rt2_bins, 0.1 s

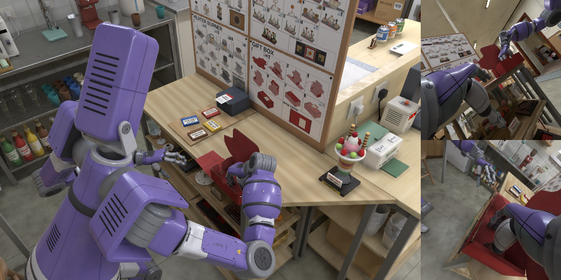R 460 -53 867, 0 0 -100, 1 100 0, 41, tips 14 20 124, 24 75 126, 7 76 125, -10 40 66. L 351 208 832, 55 -50 -67, -49 45 -75, 96, tips 15 12 123, 23 -106 124, 6 -106 125, -10 -40 67. Base. Camera -54 -660 1800, 42 62 -66, 80 -60 -6

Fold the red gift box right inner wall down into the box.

0 128 128 128 128 128 128 137 128 128 128 128 128 128 128 128 128 128 128 128 128 128 128 128 128 128 0 128 128 128 128 128 128 128 128 128 128 128 128 128 128 128
